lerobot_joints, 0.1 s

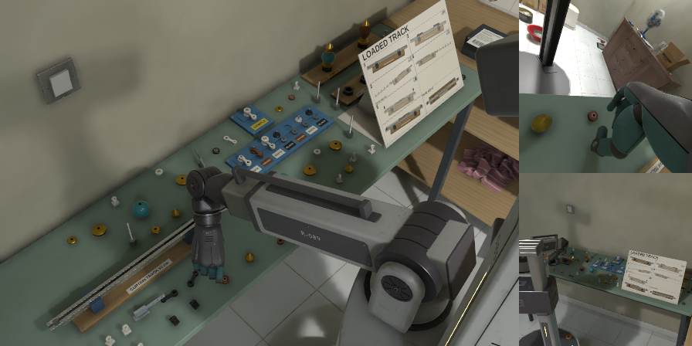R joints 15 70 59 27 -96 -135, 474 -39 30, -1 0 -100, -45 89 0, 15, tips 17 24 104, 17 71 105, 6 37 87, -9 31 79, -18 32 70. Torso joints 693. Base. Camera 94 598 1203, 26 -62 -74, -92 -39 0
{"j1.pos": 15.1, "j2.pos": 70.1, "j3.pos": 58.8, "j4.pos": 26.7, "j5.pos": -96.4, "j6.pos": -135.0, "grip.pos": 16, "thumb_x.pos": 17.0, "thumb_y.pos": 24.4, "thumb_z.pos": 103.9, "index_x.pos": 17.5, "index_y.pos": 71.5, "index_z.pos": 105.0, "middle_x.pos": 6.2, "middle_y.pos": 36.7, "middle_z.pos": 86.7, "ring_x.pos": -8.5, "ring_y.pos": 31.3, "ring_z.pos": 78.5, "little_x.pos": -18.1, "little_y.pos": 32.4, "little_z.pos": 70.3, "t1.pos": 693.3, "forward.pos": 0.0, "left.pos": 0.0, "turn_left.pos": 0.0}

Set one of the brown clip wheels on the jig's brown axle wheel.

{"j1.pos": 15.2, "j2.pos": 69.6, "j3.pos": 55.3, "j4.pos": 26.6, "j5.pos": -95.9, "j6.pos": -135.3, "grip.pos": 16, "thumb_x.pos": 17.0, "thumb_y.pos": 24.7, "thumb_z.pos": 103.9, "index_x.pos": 17.7, "index_y.pos": 70.8, "index_z.pos": 104.9, "middle_x.pos": 6.1, "middle_y.pos": 36.9, "middle_z.pos": 86.7, "ring_x.pos": -8.5, "ring_y.pos": 31.3, "ring_z.pos": 77.3, "little_x.pos": -18.0, "little_y.pos": 32.9, "little_z.pos": 71.2, "t1.pos": 693.3, "forward.pos": 0.1, "left.pos": 0.1, "turn_left.pos": 0.0}
